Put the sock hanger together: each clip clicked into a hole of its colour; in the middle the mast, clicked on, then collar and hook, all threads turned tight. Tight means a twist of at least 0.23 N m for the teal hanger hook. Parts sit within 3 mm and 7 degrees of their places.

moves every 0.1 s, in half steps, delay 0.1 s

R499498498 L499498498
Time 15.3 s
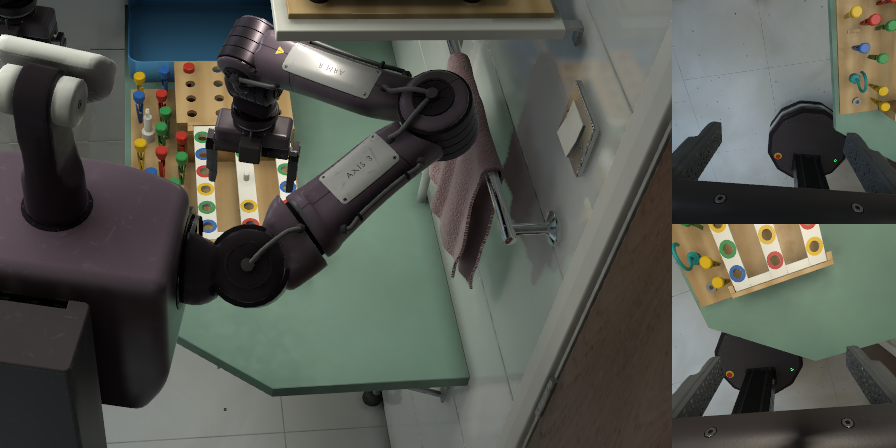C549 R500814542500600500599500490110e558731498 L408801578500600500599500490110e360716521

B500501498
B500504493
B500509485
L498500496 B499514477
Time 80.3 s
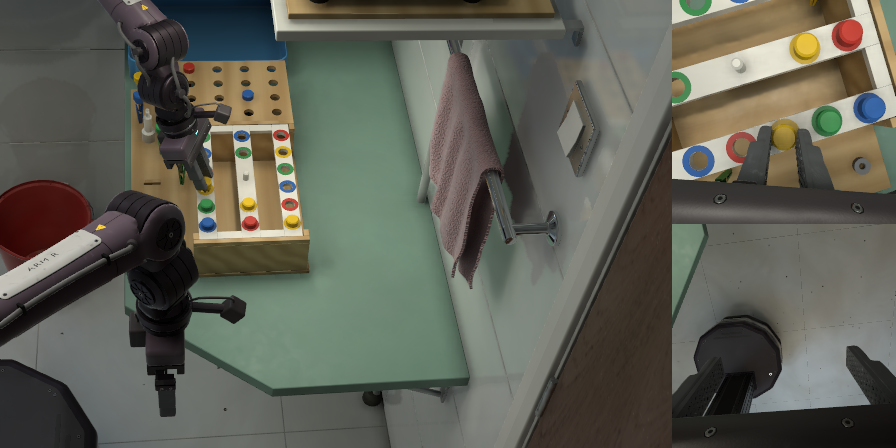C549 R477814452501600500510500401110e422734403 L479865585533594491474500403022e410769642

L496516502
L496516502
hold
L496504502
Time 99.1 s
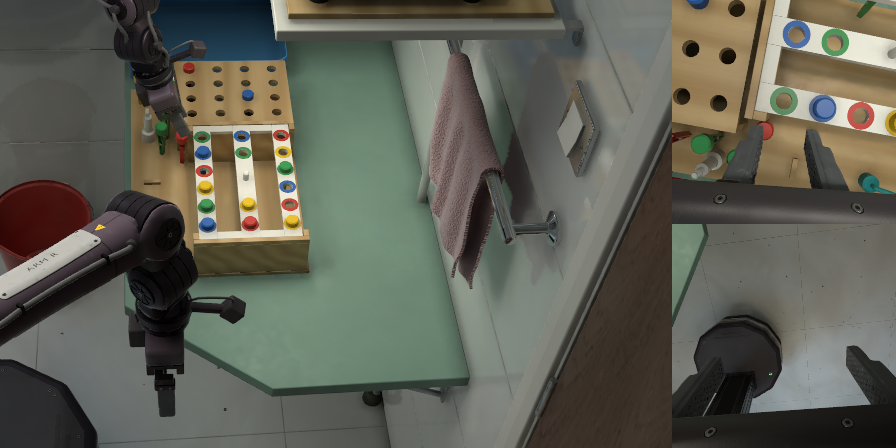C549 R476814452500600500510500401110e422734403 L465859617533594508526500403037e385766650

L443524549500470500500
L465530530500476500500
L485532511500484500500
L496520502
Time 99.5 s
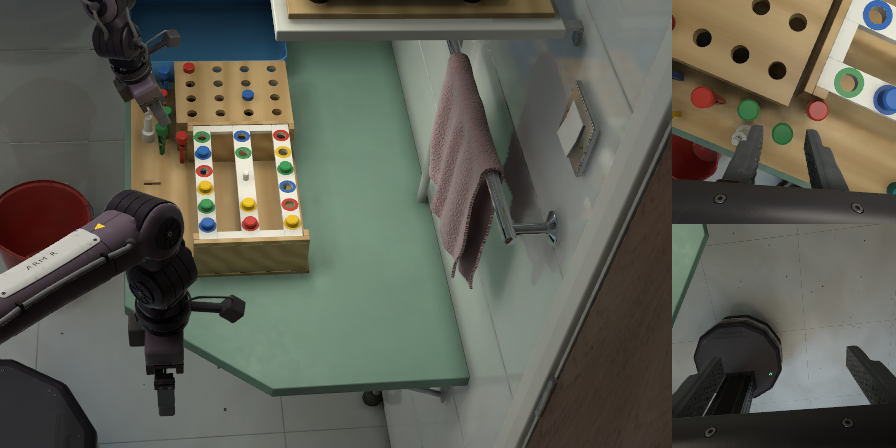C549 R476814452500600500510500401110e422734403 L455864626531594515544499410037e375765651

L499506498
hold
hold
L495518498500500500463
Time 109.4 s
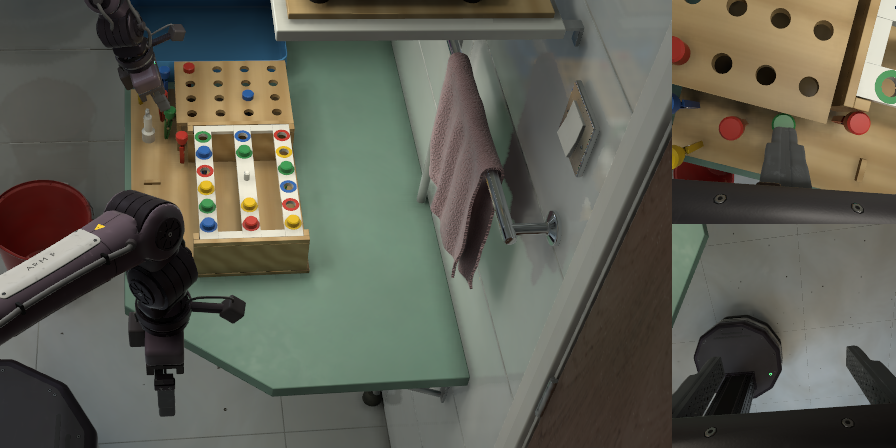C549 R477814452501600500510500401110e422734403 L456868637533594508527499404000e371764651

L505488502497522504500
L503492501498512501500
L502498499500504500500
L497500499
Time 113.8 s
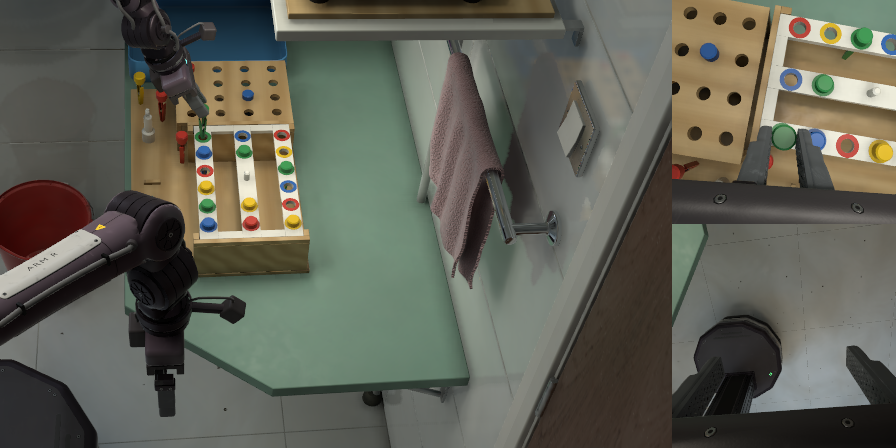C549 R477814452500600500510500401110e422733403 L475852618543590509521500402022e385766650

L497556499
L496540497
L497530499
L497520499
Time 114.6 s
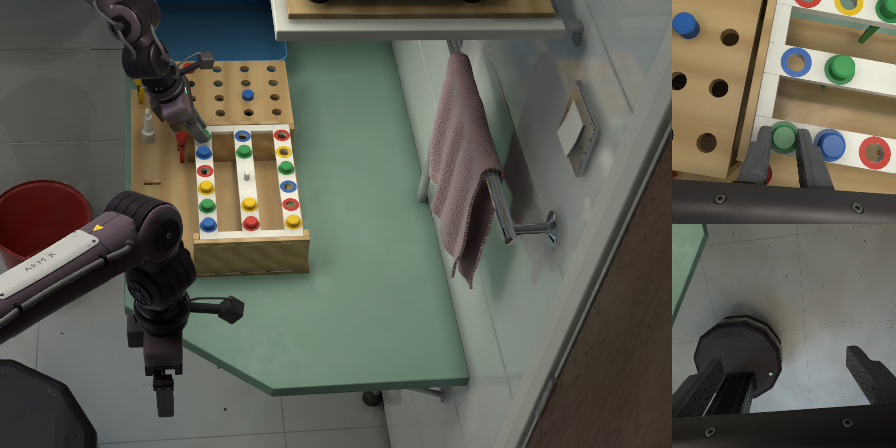C549 R476814452501600500510500401110e422733403 L475866618544589510521500402022e388769649

L496492500
L497490499
L497490499
hold
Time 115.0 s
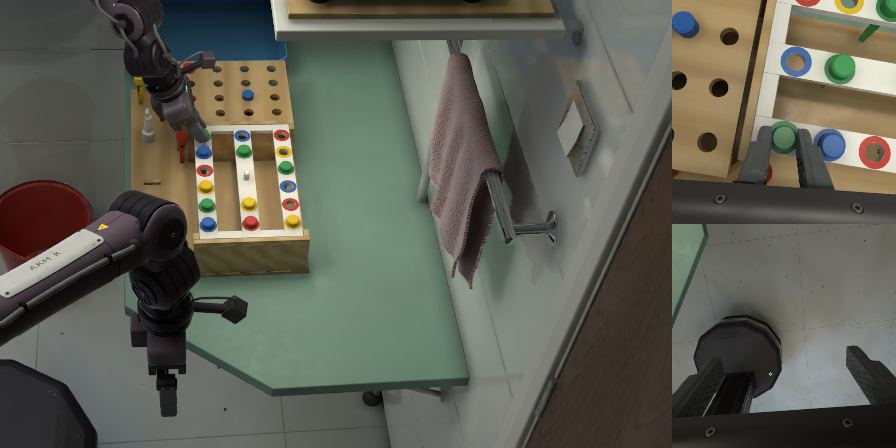C549 R477814452500600500510500401110e422733403 L475866618543590509521500402022e388769649

hold
hold
hold
L500502500499500498516
L500506500
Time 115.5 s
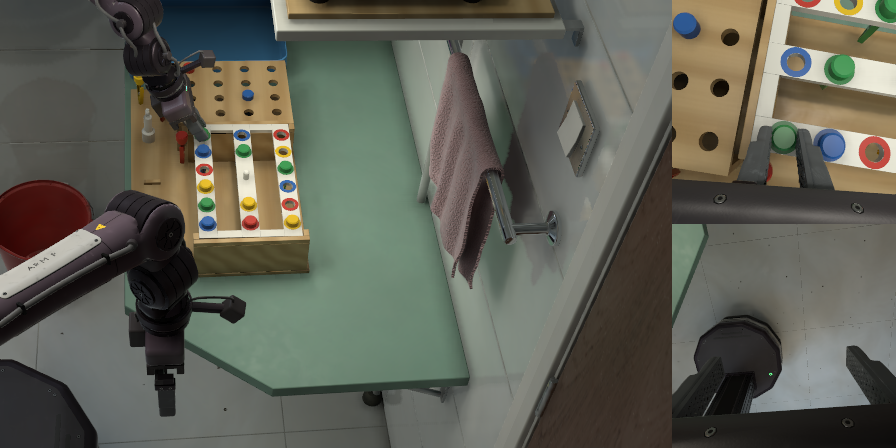C549 R477814452500600500510500401110e422733403 L475865618543590509521500402022e388769649

L497504499
hold
hold
hold
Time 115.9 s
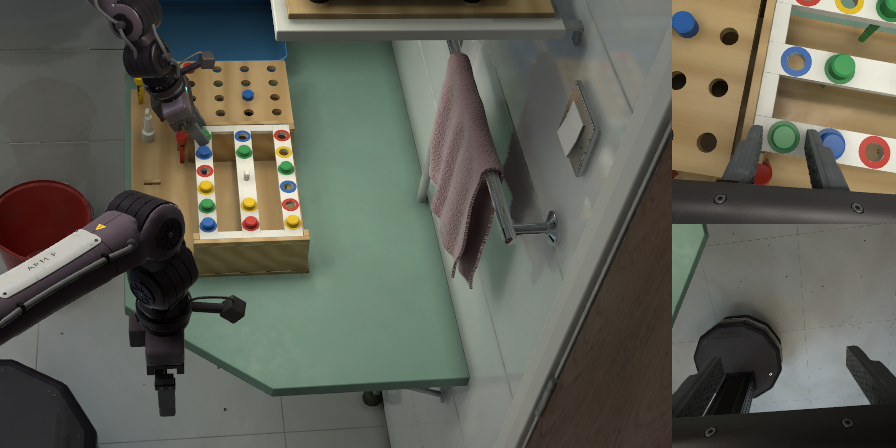C549 R477814452500600500510500401110e422733403 L475866618543590509521500402038e388769649

hold
hold
L496478502
L493460508501500502500
L476464529500500504500
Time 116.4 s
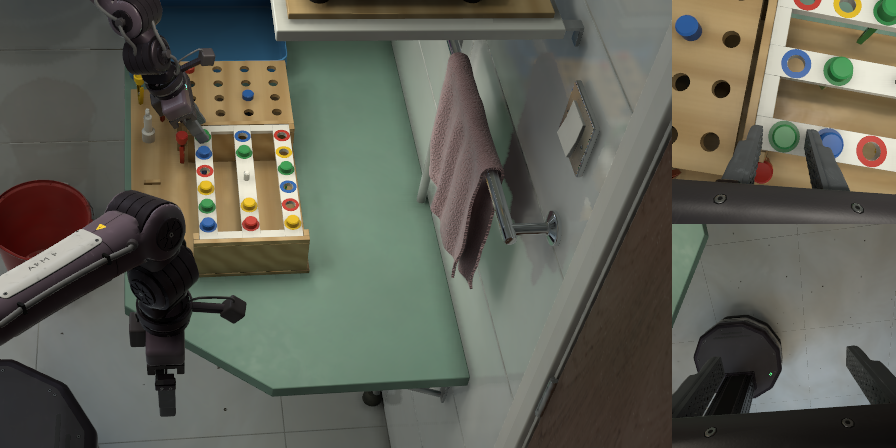C549 R477814452500600500510500401110e422733403 L475863619543590509521500402038e387769650

L459476553500500504500
L448486569500500504500
L446496569498500505500
L447500571499500507500
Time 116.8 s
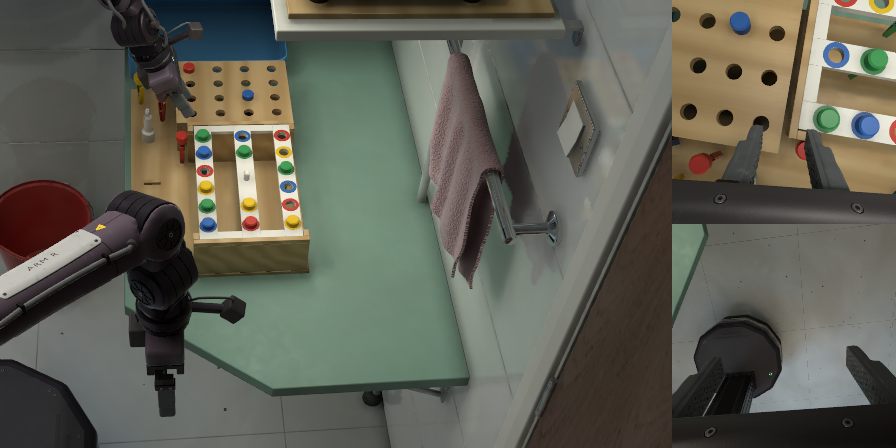C549 R476814452500600500510500401110e422733403 L466859631540591509521500402038e376765651

L449502570499500507500e452490496
L451510565499500507500e458494495
L454520557498500505500
L472530535500500504500
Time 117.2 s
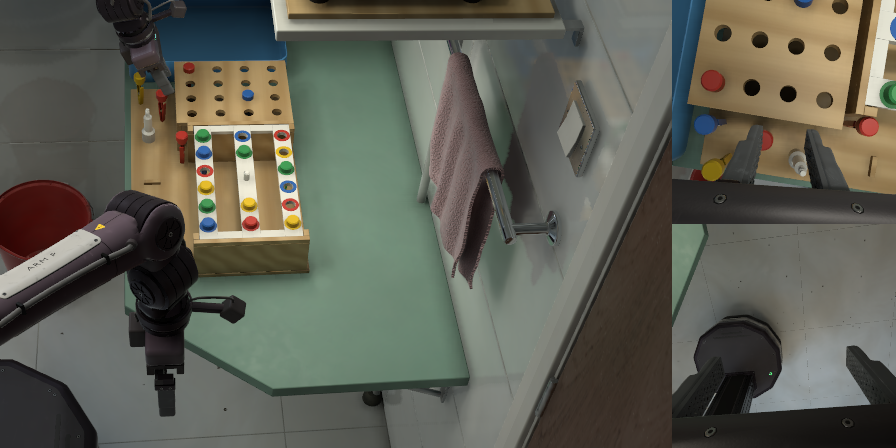C549 R477814452500600500510500401110e422734403 L455860646535593507521500402038e365762650

L488534512
L498520501501500502500
hold
L497498499
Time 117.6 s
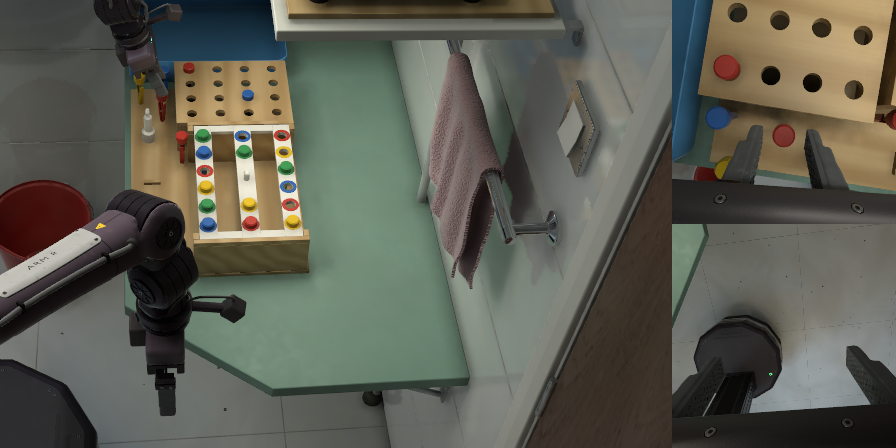C549 R477814452500600500510500401110e422734403 L453866649533594507521500402038e365762650

hold
hold
hold
L498518496
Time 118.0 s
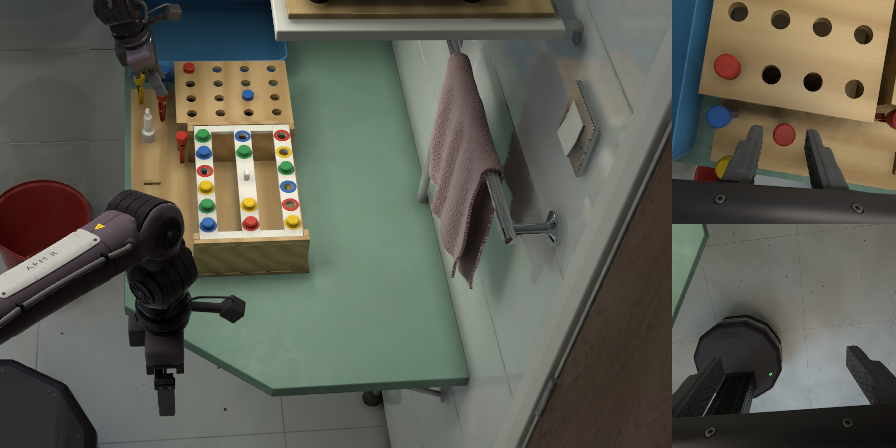C549 R476814452501600500510500401110e422734403 L453866649533594507521500402038e365762650

L496534497499500498500
L496526497
hold
hold
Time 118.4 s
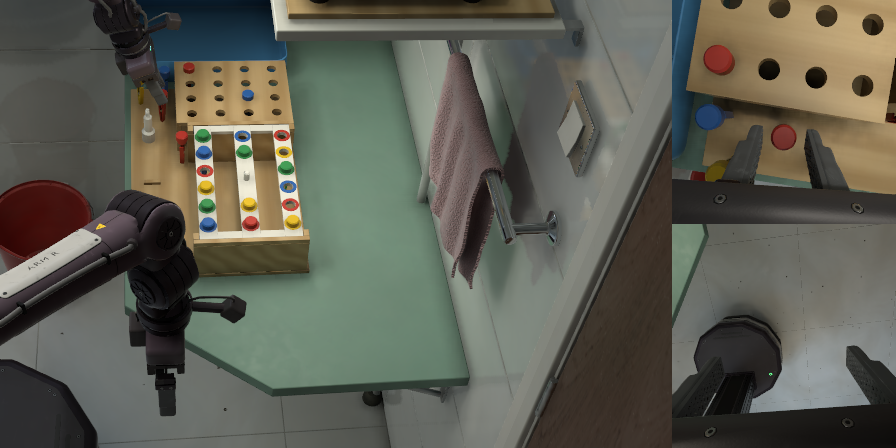C549 R477814452500600500510500401110e422734403 L453871649534594507521500402038e367763650

hold
L497498499500500500463
hold
hold
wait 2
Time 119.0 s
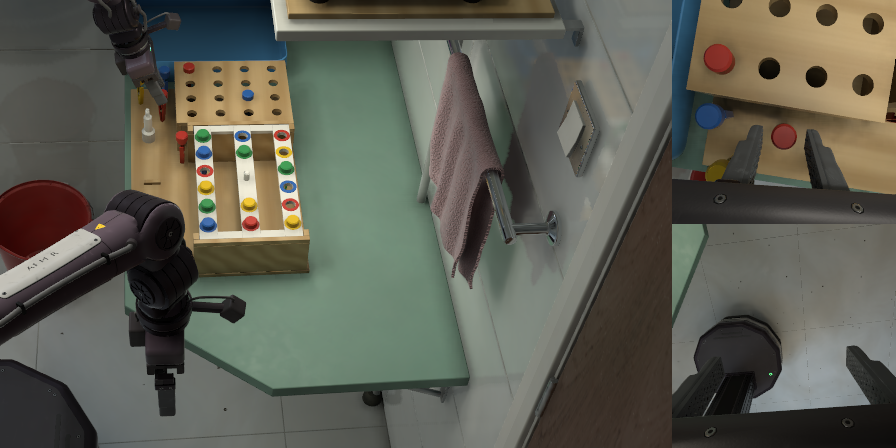C549 R477814452500600500510500401110e422734403 L452871649534594507521500402038e367763650

hold
hold
hold
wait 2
L499476498
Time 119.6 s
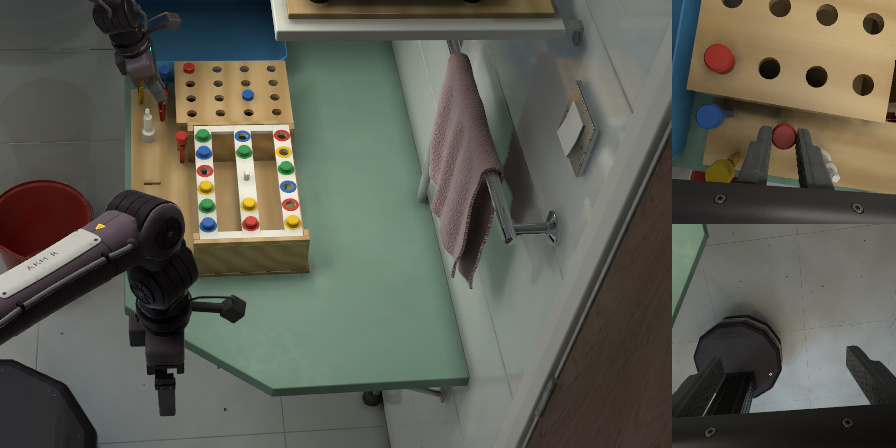C549 R477814452500600500510500401110e422734403 L452871649534594507521500402021e367763650

L499450498
L499424498
L498408496
L499404494
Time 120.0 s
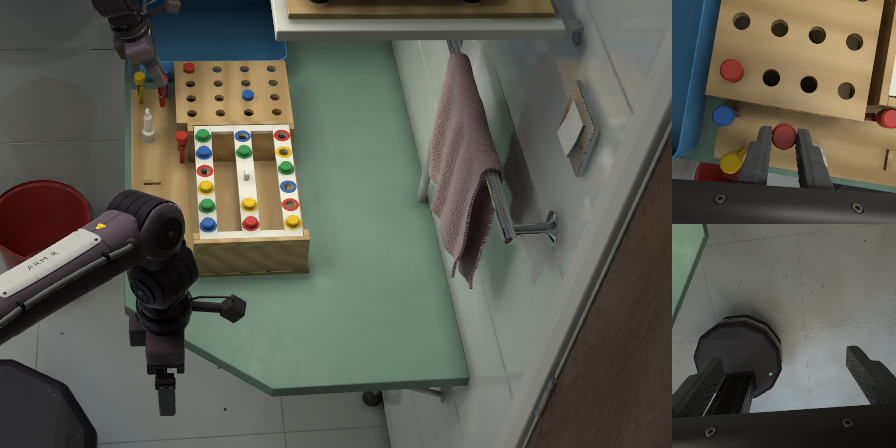C549 R477814452500600500510500401110e422734403 L453859649534594507521500402021e362761649

L505410487e487504500
L519436460
L532464432
L540486415
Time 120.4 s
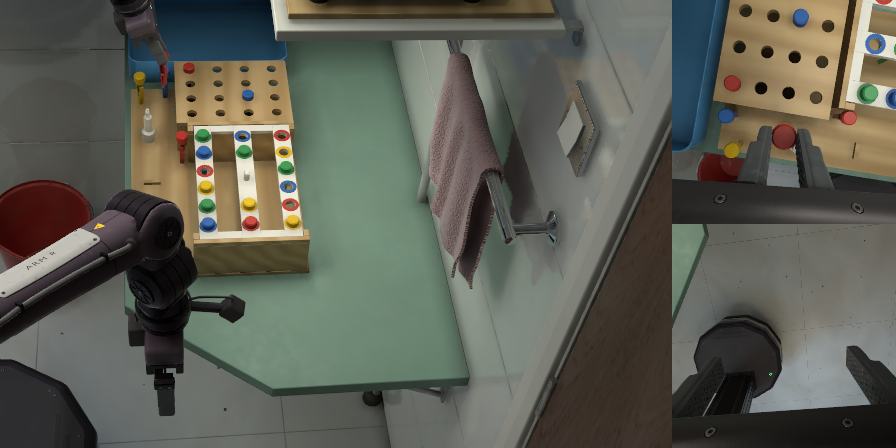C549 R476814452501600500510500401110e422734403 L455843643534594507521500402021e359760649

L542496412
L540500411
L540498411
L541500412
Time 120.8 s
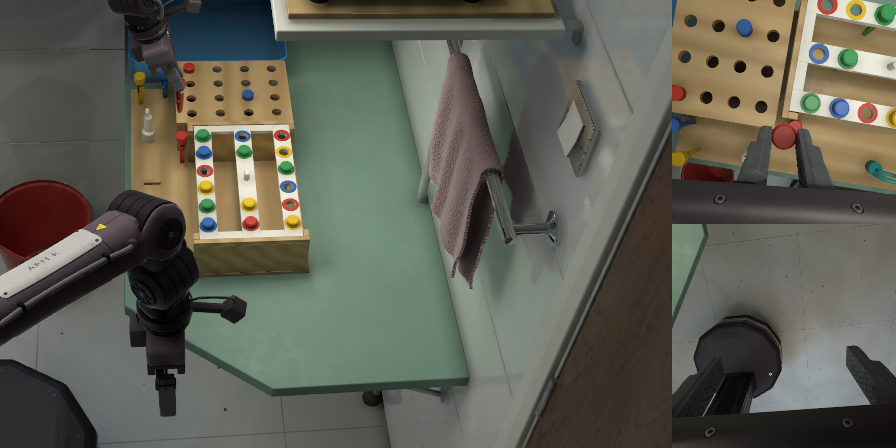C549 R477814452500600500510500401110e422734403 L465842623534594507521500402021e374763651

L541500412
L539500413e596506483
L536500417
L529498435
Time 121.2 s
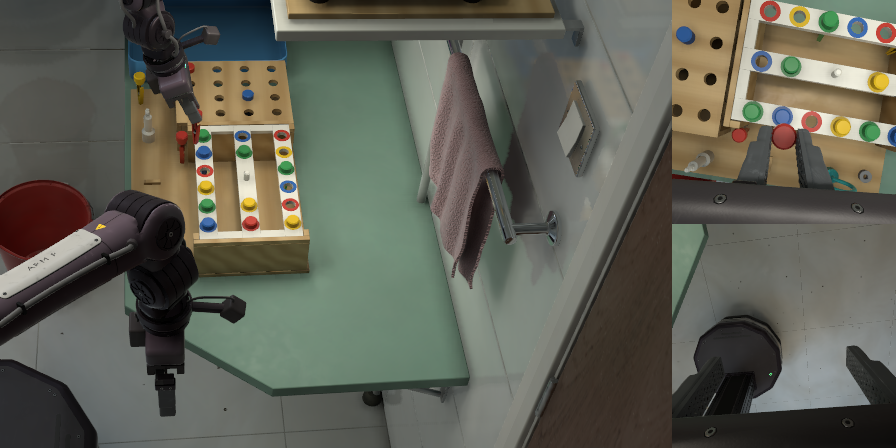C549 R477814452500600500510500401110e422734403 L474842604534594507521500402021e394765648

L517500457
L506498480
hold
L498498501
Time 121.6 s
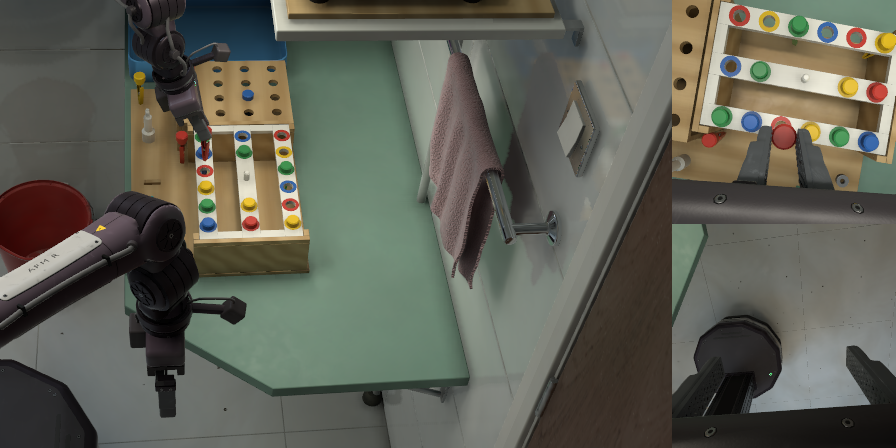C549 R477814452500600500510500401110e422734403 L478842596534594507521500402021e405766645

hold
L499504498
L498526501
L497550504
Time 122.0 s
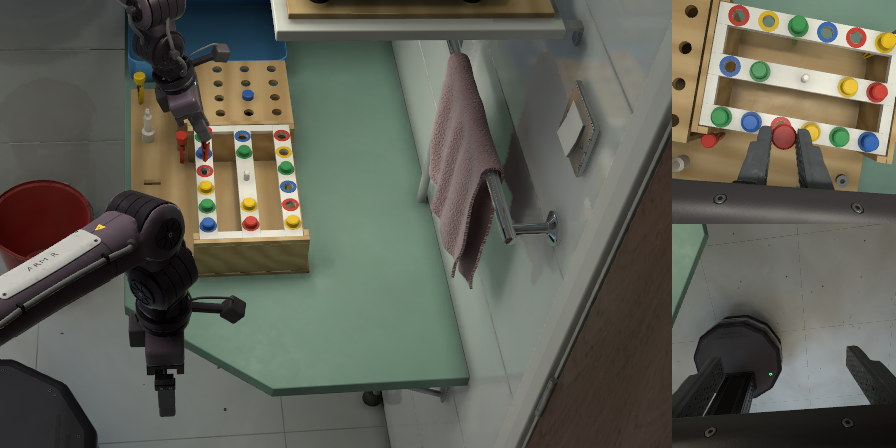C549 R477814452500600500510500401110e422734403 L478843596534594507521500402021e405766645

L498566501
L498574501500500500500
L498568501
L497554499
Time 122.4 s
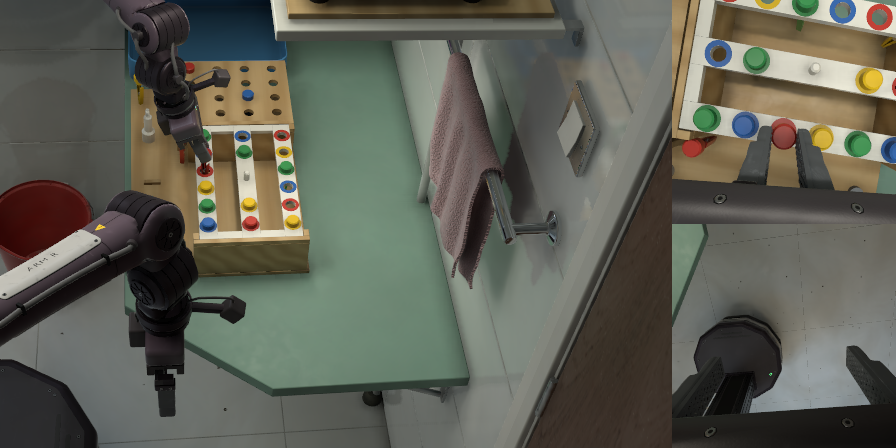C549 R477814452500600500510500401110e422734403 L478859596533594507521500402021e406771644

L497540499e510508493
L498530501
L498520501
L496518502
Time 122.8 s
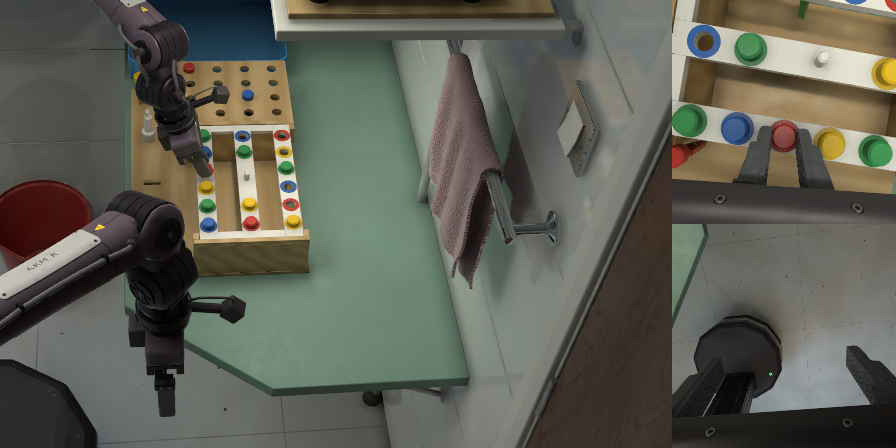C549 R476814452501600500510500401110e422734403 L478866596534594507521500402021e407774643

L496520502
L498516501
L498504501
L498494501
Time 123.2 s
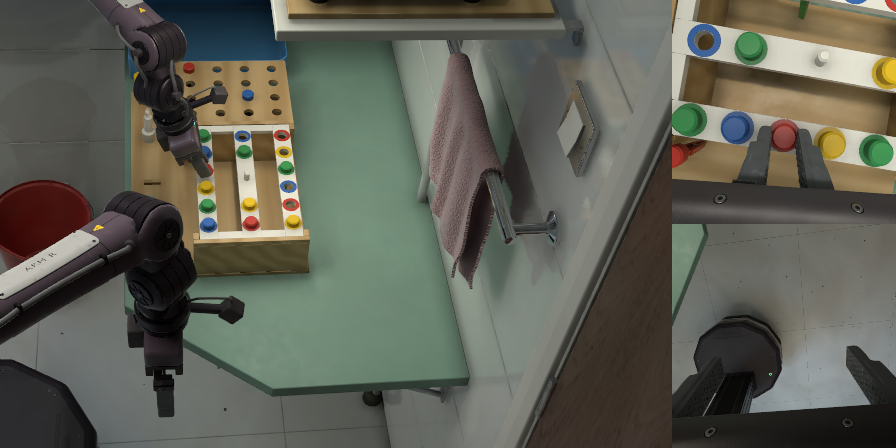C549 R476814452501600500510500401110e422733403 L478866596534594507521500402021e407774643

L498490501
hold
hold
hold
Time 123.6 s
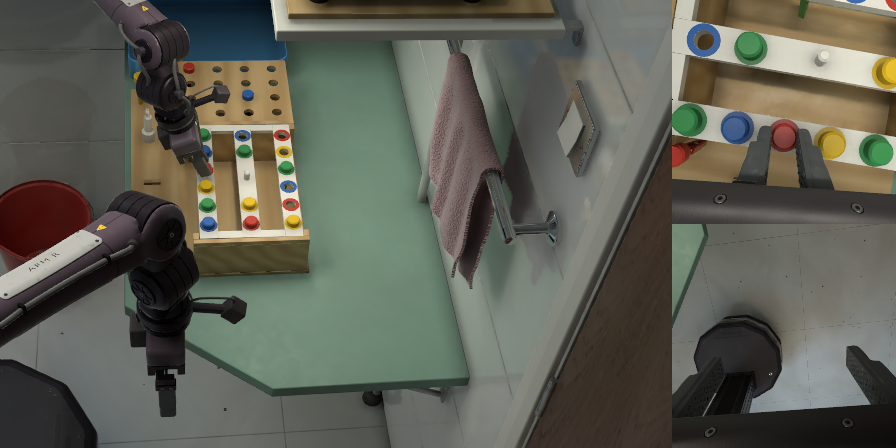C549 R477814452500600500510500401110e422734403 L478866596533594507521500402021e407774643

hold
L498502501500500500516
L498506501
hold
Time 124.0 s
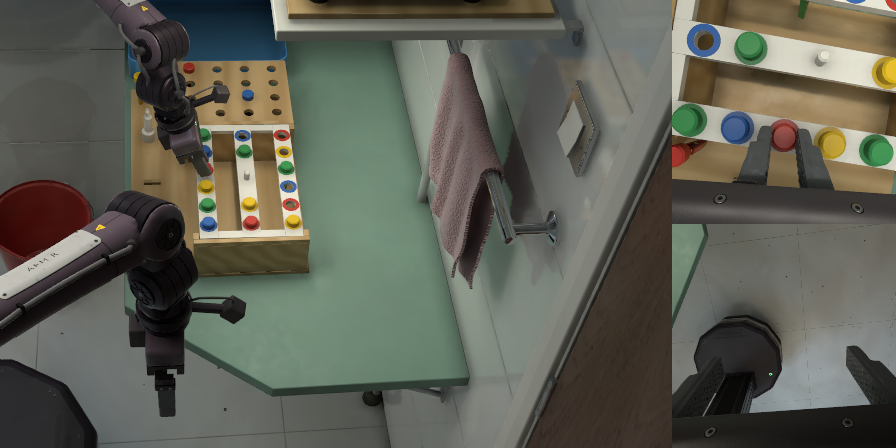C549 R477814452500600500510500401110e422734403 L478866596533594507521500402021e407774643

hold
L497500499
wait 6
L498500501
hold
hold
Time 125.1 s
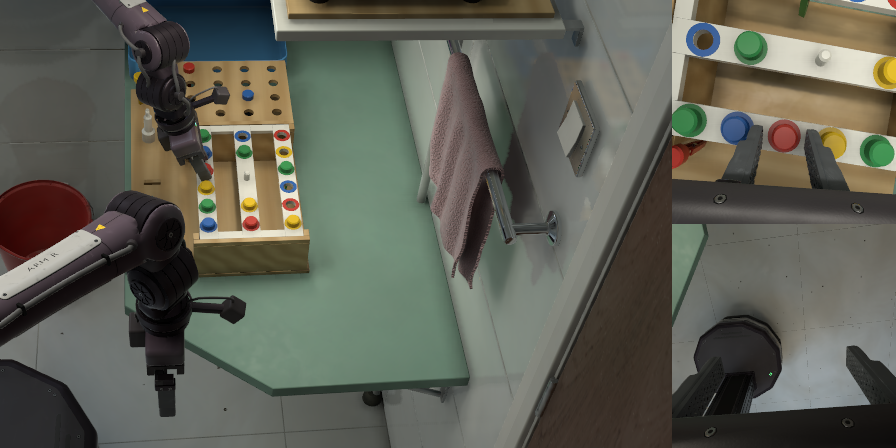C549 R477814452500600500510500401110e422734403 L478867596533594507521500402037e407774643

hold
L499474503
L501454513
L511460541
L520478570
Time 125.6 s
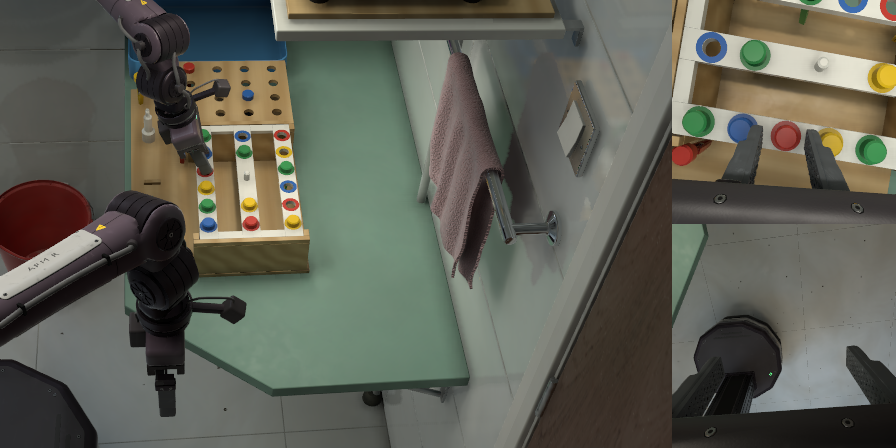C549 R477814452500600500510500401110e422734403 L478862598533594507521500402037e406772644

L526488587
L527496591
L527498591
L527498589e495492503
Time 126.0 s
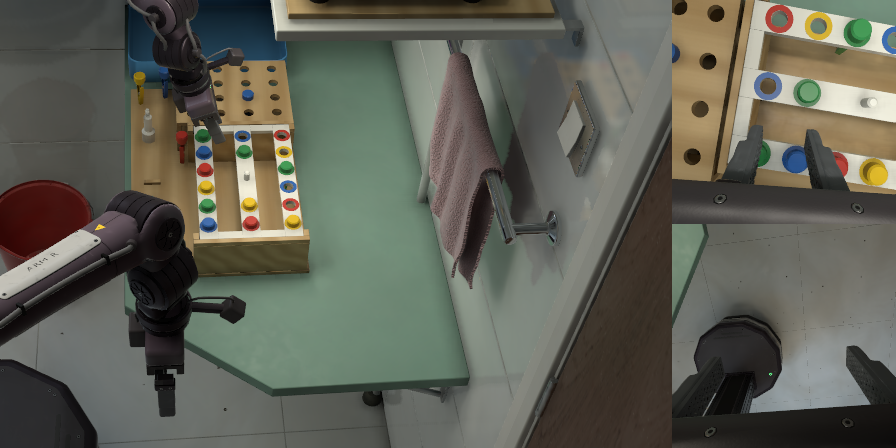C549 R477814452500600500510500401110e422734403 L484859615533594507521500402037e399770647

L527498589e499490503
L527498591
L527500589
L526504583
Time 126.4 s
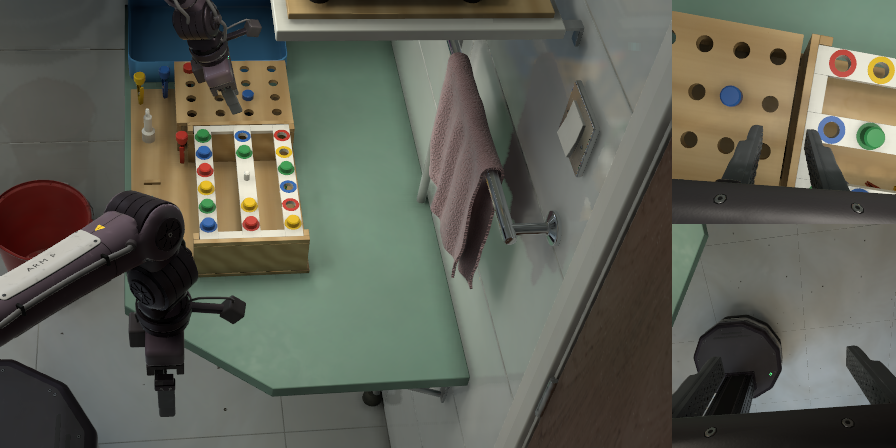C549 R477814452500600500510500401110e422734403 L490859636533594507521500402037e398769647

L517516559
L508524532501498497500
L501516513
hold
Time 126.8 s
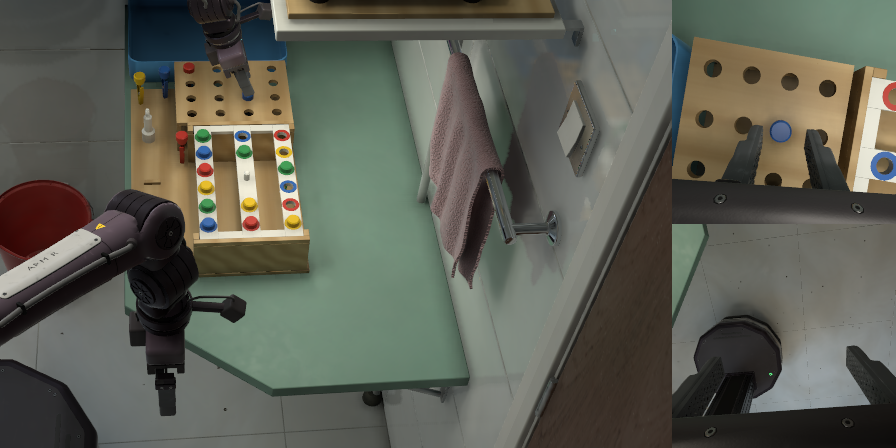C549 R477814452500600500510500401110e422734403 L495862649534594507521500402037e401770646

L497498499
L499498498500500500500
hold
hold
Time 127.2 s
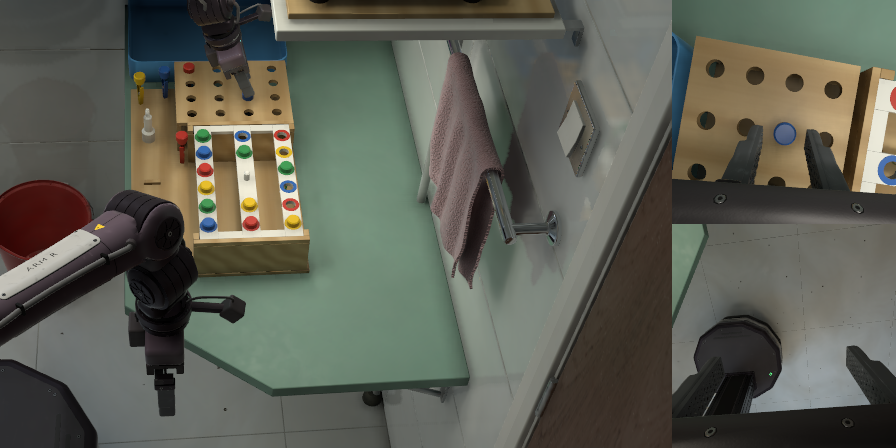C549 R477814452501600500510500401110e422734403 L495863650534594507521500402037e401771646

hold
hold
L496496497
hold
hold
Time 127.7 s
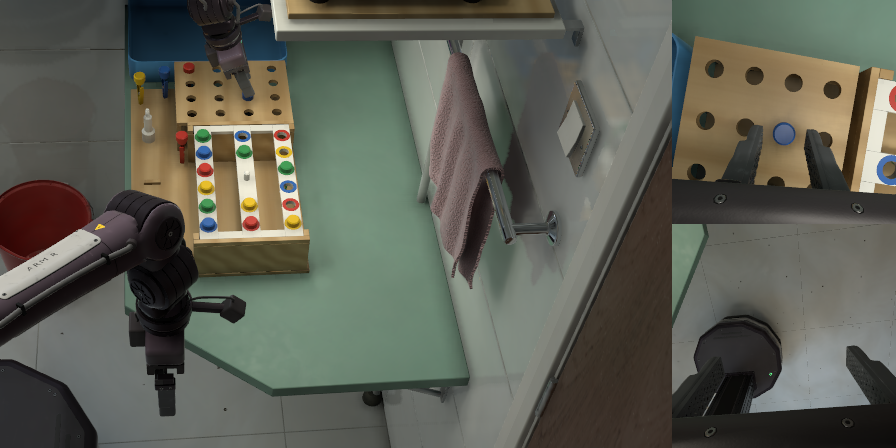C549 R477814452500600500510500401110e422734403 L495863650534594507521500402037e401770646

L499498498
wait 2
L499518498
L499536498500502500500
L496528497
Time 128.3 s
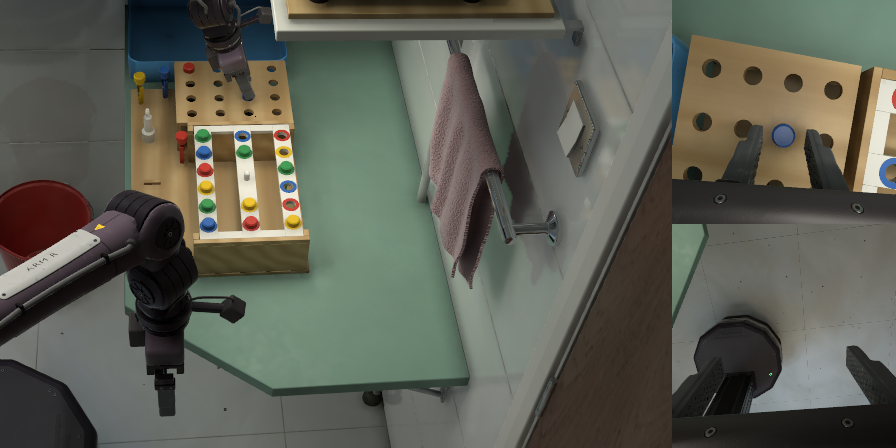C549 R477814452500600500510500401110e422734403 L495866650534594507521500402037e402771646

hold
L497498499
hold
L497498499500500500463
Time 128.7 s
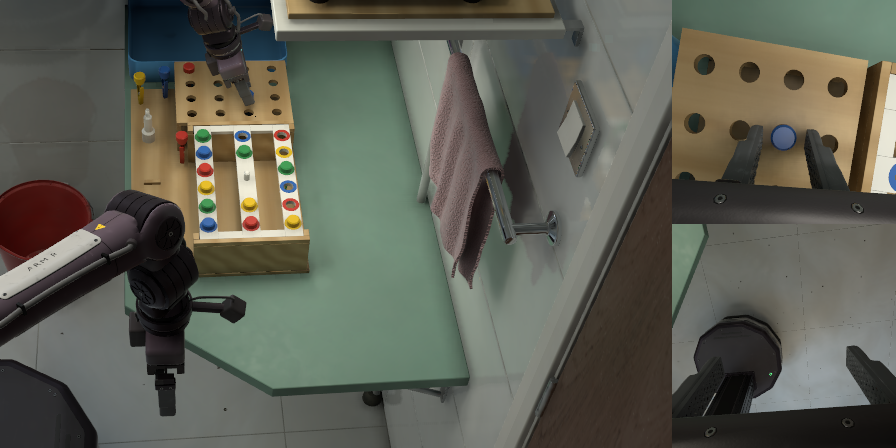C549 R477814452500600500510500401110e422734403 L495868650534594507520500402037e403772645

hold
L499498498
hold
hold
hold
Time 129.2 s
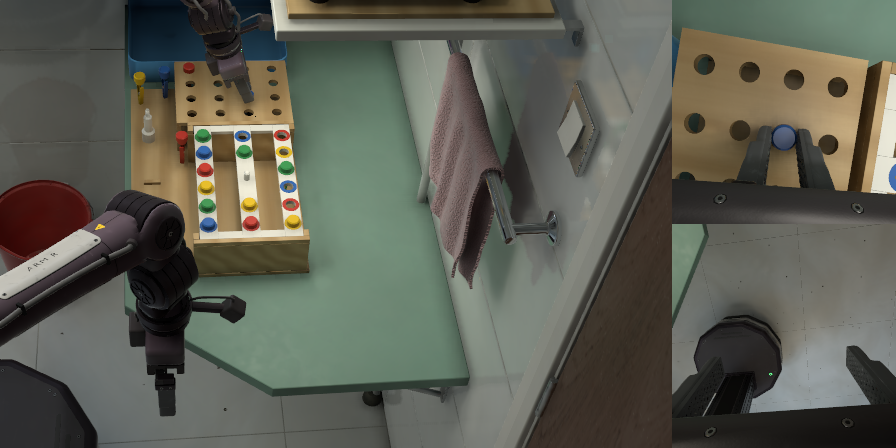C549 R477814452500600500510500401110e422734403 L495868650533594507520500402022e403772645

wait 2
L497474499
L497448499
L497422499
L498408496e495472504
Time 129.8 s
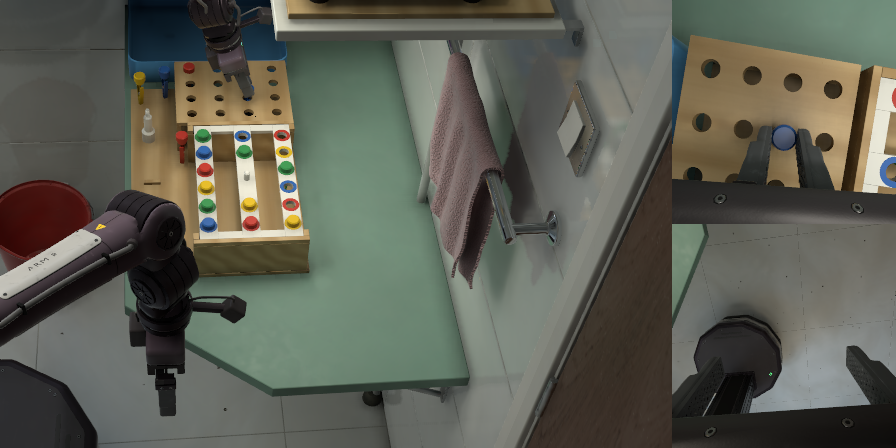C549 R477814452500600500510500401110e422734403 L495863650534594507520500402022e401771646

L503406483e501470502
L511418466500502500500
L520452440501504502500
L529482416
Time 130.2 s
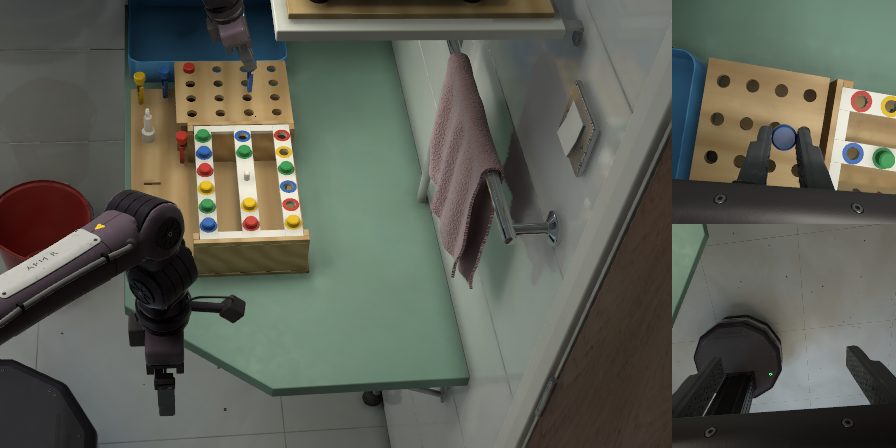C549 R476814452500600500510500401110e422734403 L496844646534594506520500402022e399765647

L533498407502504499500
L531500406
L529500407500502500500e557500471
L529498407500502500500e558498468
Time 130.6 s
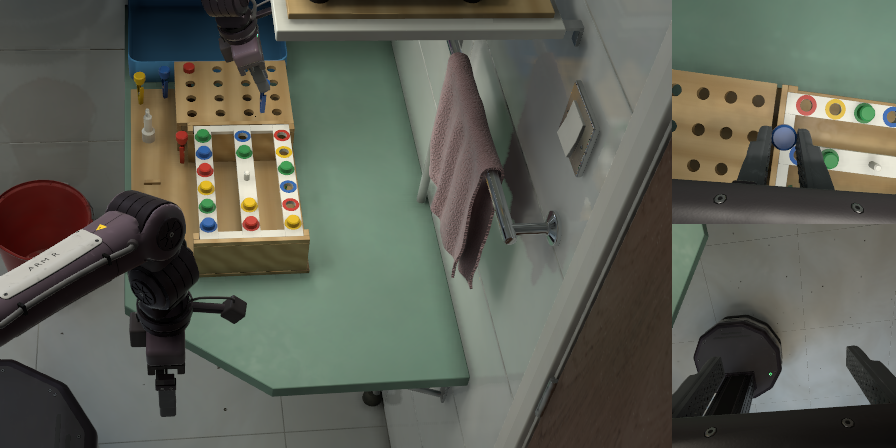C549 R477814452500600500510500401110e422734403 L503842627534594506517500401022e409766643

L531498406500504500500e558502464
L531500406e563506455
L532500408500502500500e558504455
L530500413499504498500e555502452
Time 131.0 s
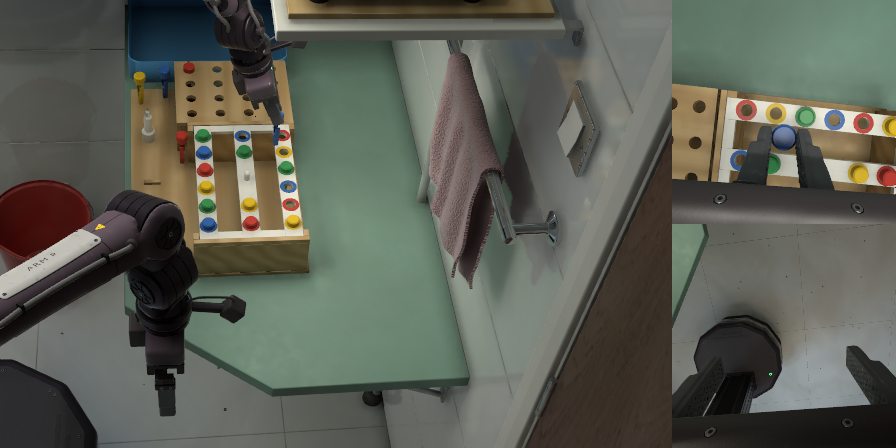C549 R477814452501600500510500401110e422734403 L511842606534594506515501401022e422766635

L521498432e544502457
L512498455
L505500478
hold
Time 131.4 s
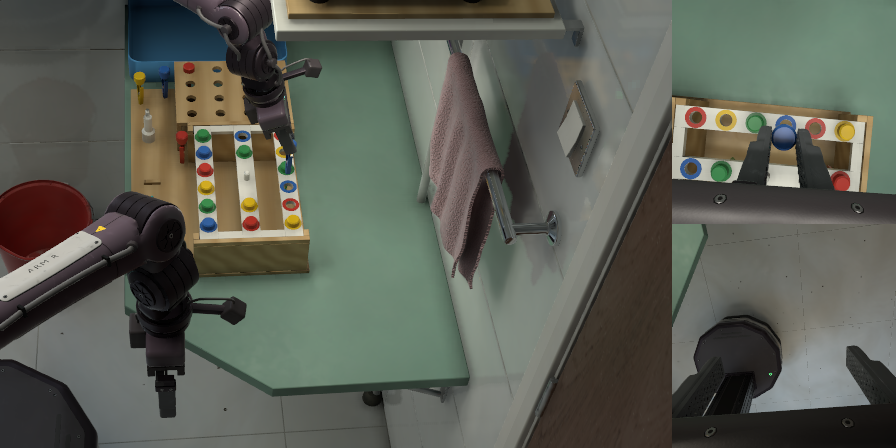C549 R477814452500600500510500401110e422734403 L516842590534594505514500401022e431766627

hold
hold
hold
hold
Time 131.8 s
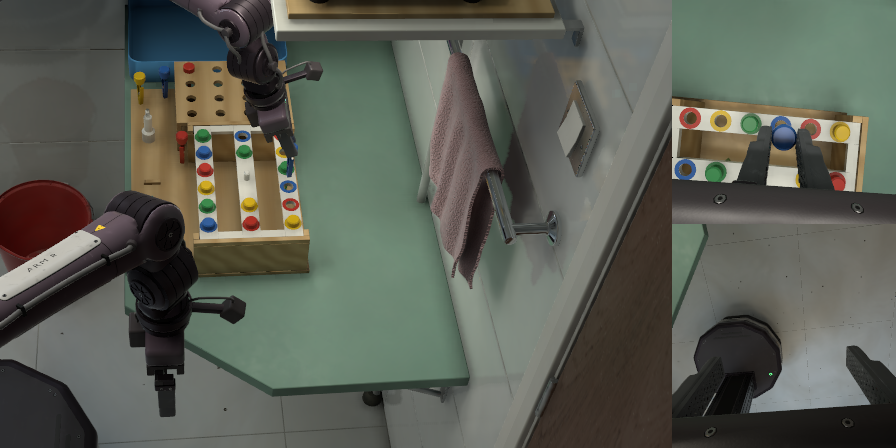C549 R477814452500600500510500401110e422734403 L516842589534594505513500401022e431766627

hold
L497498504
hold
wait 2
L498524501
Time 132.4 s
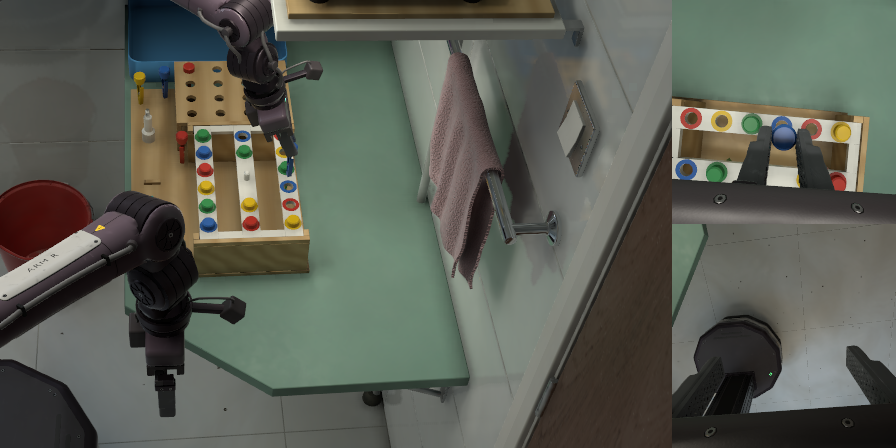C549 R477814452500600500510500401110e422734403 L516842590534594505513500401022e431766627

L498550501499500503500
L498568501
L498572501
L497566499
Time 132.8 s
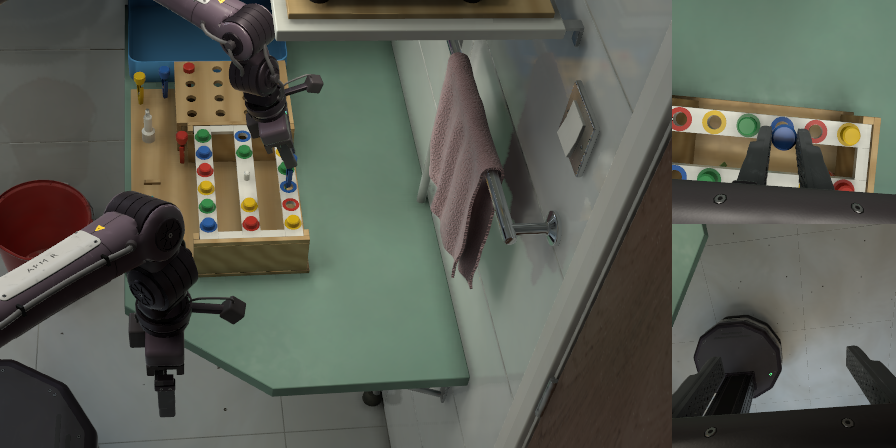C549 R477814452500600500510500401110e422734403 L517852590533594504514500401022e432771625

L496554502
L496542502
L497530499
L497520499
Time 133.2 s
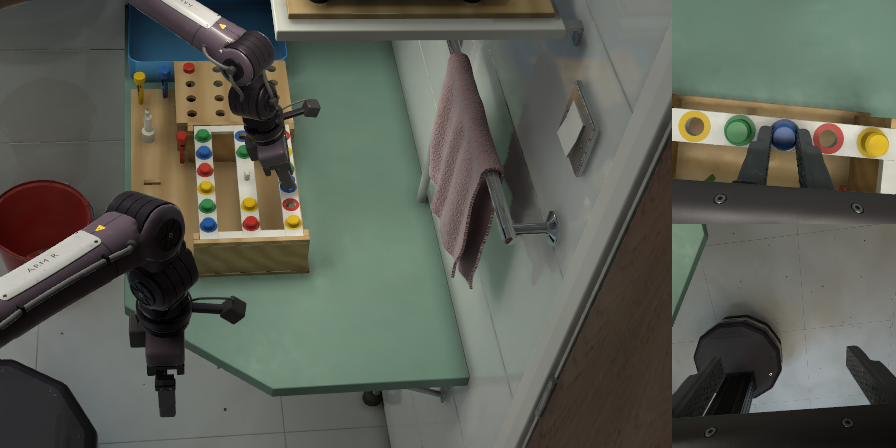C549 R477814452500600500510500401110e422734403 L517865590533594504513500401022e432777624

L496518500
Le506502490
hold
L496504500
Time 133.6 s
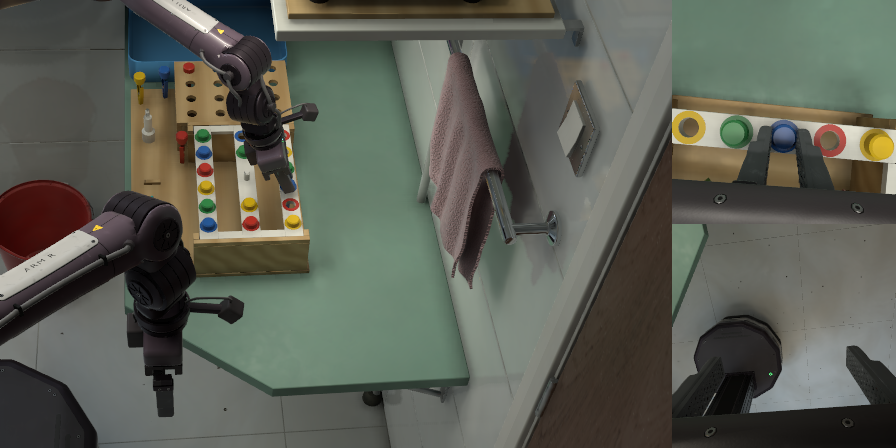C549 R476814452501600500510500401110e422734403 L517866590535594505514500401022e432777623

L496492502
L496490500
hold
L497490499
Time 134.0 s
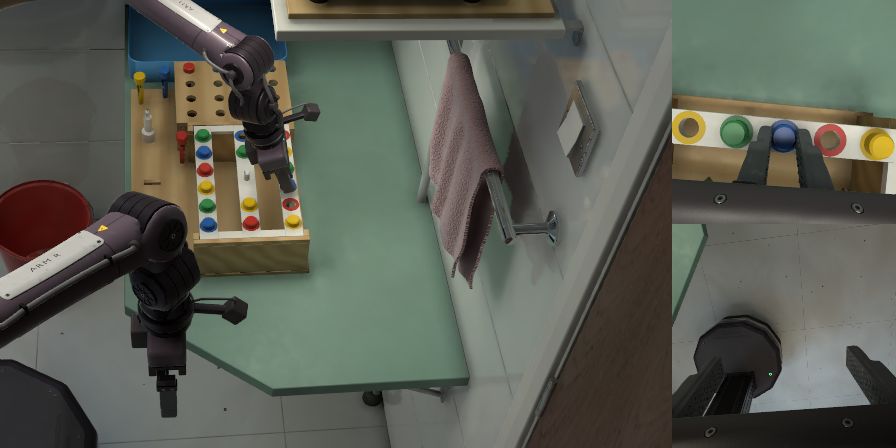C549 R477814452500600500510500401110e422734403 L517866590533594504513500401022e432776623

hold
hold
hold
L498502501500500500516
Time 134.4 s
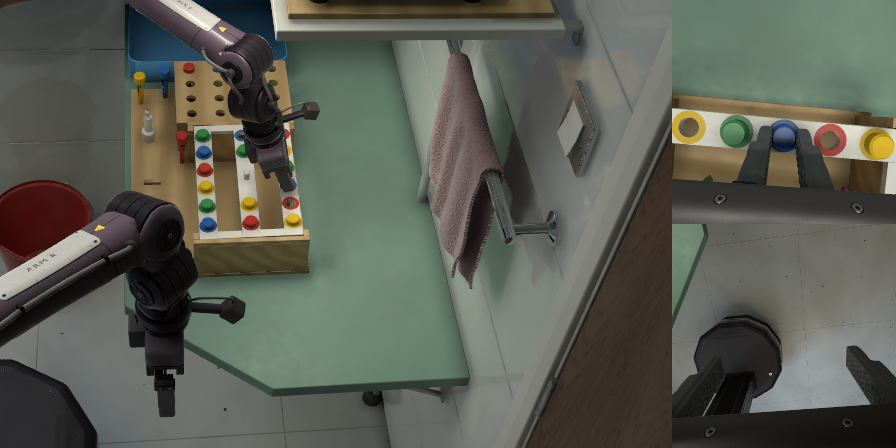C549 R477814452501600500510500401110e422734403 L516865590533594504513500401022e432776623

L498506501
L496506502
hold
hold
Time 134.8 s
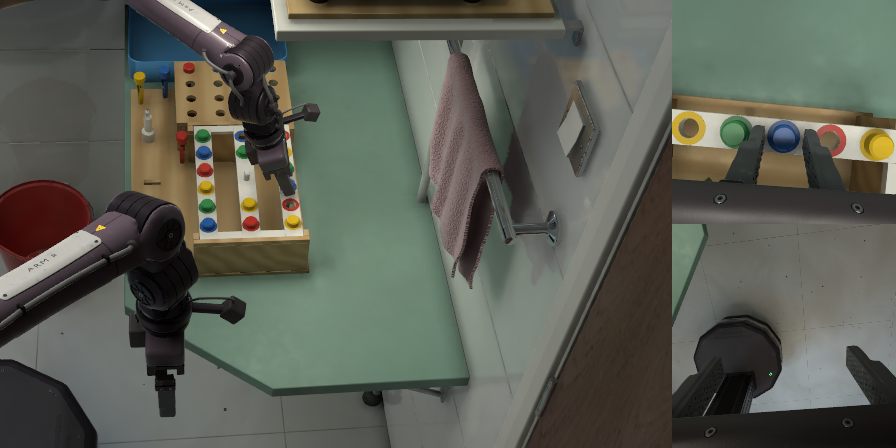C549 R477814452500600500510500401110e422734403 L517866590533594504513500401038e432777623

hold
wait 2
L495474503500498500500
L488454508500496500500
L464458526499488498500
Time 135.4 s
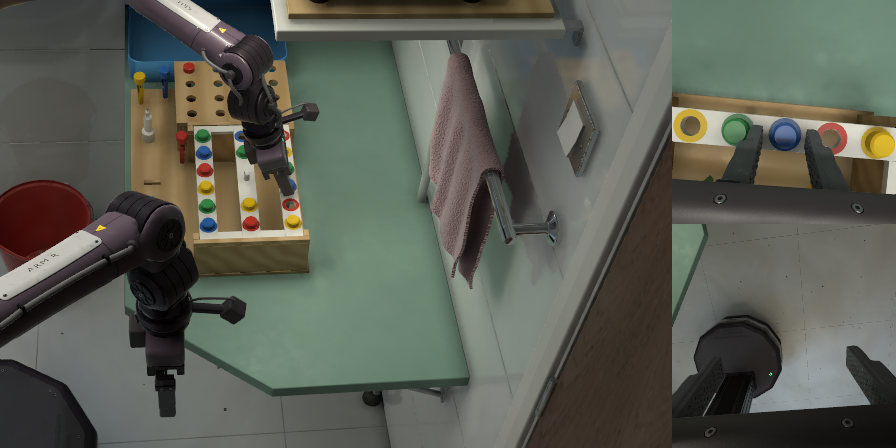C549 R477814452500600500510500401110e422734403 L516865590533594505514500401038e432776624

L436478548500480500500
L423492558500478500500e448492549
L422498559500478500500e446490545
L423500556500478500500
